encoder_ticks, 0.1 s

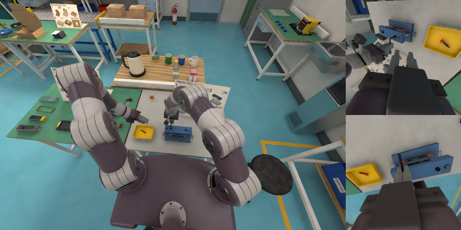R joints -34 50 25 73 -3 31 40, 445 60 147, 2 -2 -100, -7 -100 2, 5. L joints 31 33 24 108 54 47 93, 379 226 237, 10 -63 -77, 16 78 -61, 24. Torso joints 851. Base. Camera 12 10 913, 54 5 -84, 10 -99 0
1667,2618,2332,2882,2018,2405,2501,5,2399,2426,2321,3275,2666,2579,3103,24,851,0,0,2048

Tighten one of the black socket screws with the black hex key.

1666,2621,2333,2881,2015,2401,2502,0,2399,2426,2321,3275,2666,2579,3103,24,851,0,0,2048
